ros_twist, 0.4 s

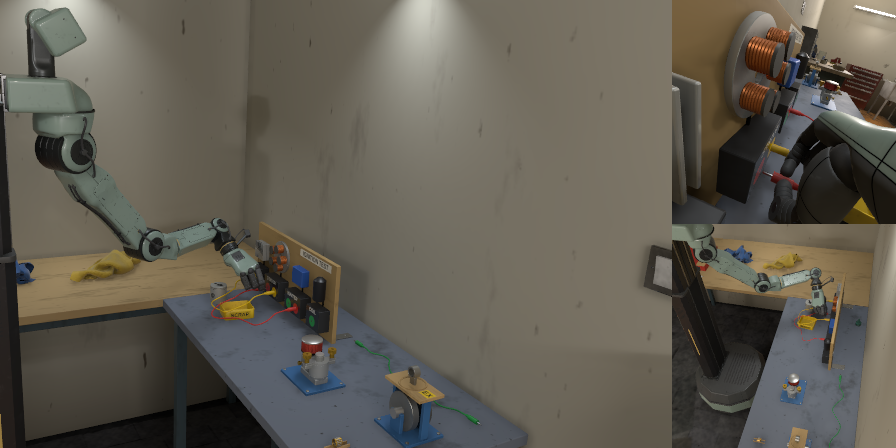R 710 133 53, 36 -16 -92, -4 -99 16, 0, tips 23 43 129, 25 67 131, 8 55 75, -13 53 66. Base. Camera -208 -1762 830, 52 82 -24, 85 -52 7

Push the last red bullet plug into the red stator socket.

twist: {linear: {x: 0.016, y: 0.001, z: 0.000}, angular: {x: 0.02, y: 0.00, z: 0.00}}
gripper: {position: 0.000}
thumb: {thumb_x: 0.000, thumb_y: 0.000, thumb_z: 0.000}
index: {index_x: 0.000, index_y: 0.000, index_z: 0.000}
middle: {middle_x: 0.000, middle_y: 0.000, middle_z: 0.000}
ring: {ring_x: 0.000, ring_y: 0.000, ring_z: 0.000}
cmd_vel: {linear: {x: 0.000, y: 0.000}, angular: {z: 0.000}}
